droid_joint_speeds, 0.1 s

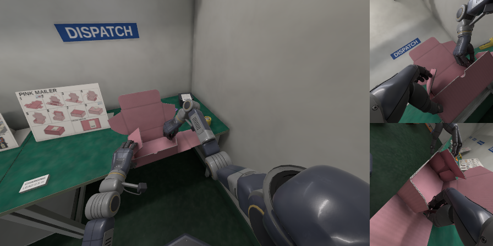R joints 14 51 -13 57 48 -95 -89, 608 -166 838, 22 0 -98, 0 100 0, 0, tips 15 39 123, 23 51 124, 4 52 123, -12 52 120, -26 51 109. L joints 1 -1 -19 113 8 -30 -8, 521 40 897, 65 -26 -71, -66 26 -70, 79, tips 15 0 125, 21 -93 126, 4 -94 125, -13 -94 122, -28 -95 107. Torso joints 517. Base. Camera 110 -34 1388, 69 -31 -65, -41 -91 0

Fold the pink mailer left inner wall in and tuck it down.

[-0.01, -0.08, -0.01, 0.02, -0.01, 0.05, -0.02, 1.00, 0.000, 0.000, 0.000, 0.000, 0.000, 0.000, 0.000, 0.000, 0.000, 0.000, 0.000, 0.000, 0.000, 0.000, 0.000, -0.01, 0.02, -0.01, -0.01, -0.03, -0.01, 0.04, 0.18, 0.000, 0.000, 0.000, -0.005, -0.014, 0.000, 0.000, 0.000, 0.000, 0.000, 0.000, 0.000, 0.000, 0.000, 0.000, 0.000, 0.000, 0.000, 0.00]
